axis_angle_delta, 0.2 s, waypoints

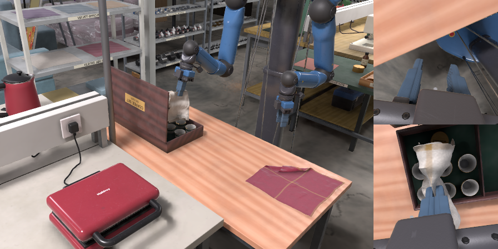R 463 -277 232, 31 -5 -95, -17 -99 0, 3. L 241 177 132, 0 1 -100, -71 -70 -1, 40. Base. Camera 1754 646 927, -73 -49 -48, -58 82 3

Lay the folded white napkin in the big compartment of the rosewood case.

right position: 0.0 0.0 0.0; gripper: 0.0
left position: 0.0 0.0 0.0
base: 0.0 0.0 0.0
